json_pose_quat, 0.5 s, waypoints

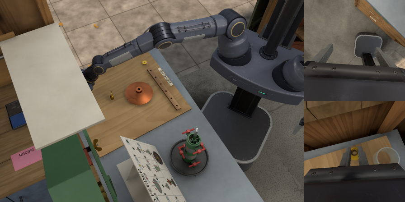R 624 -713 61, 51 -43 -75, -65 -76 0, 18. L 423 280 301, 0 0 -100, 0 -100 0, 110. Base. Camera 1114 30 1306, -45 -27 -85, -53 85 0
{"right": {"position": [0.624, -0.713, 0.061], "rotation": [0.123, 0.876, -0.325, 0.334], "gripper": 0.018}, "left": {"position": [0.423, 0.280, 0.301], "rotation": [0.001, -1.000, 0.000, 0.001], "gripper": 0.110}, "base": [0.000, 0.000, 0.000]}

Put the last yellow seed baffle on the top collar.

{"right": {"position": [0.621, -0.553, 0.157], "rotation": [0.049, 0.925, -0.128, 0.355], "gripper": 0.000}, "left": {"rotation": [0.000, -1.000, 0.000, 0.001]}}
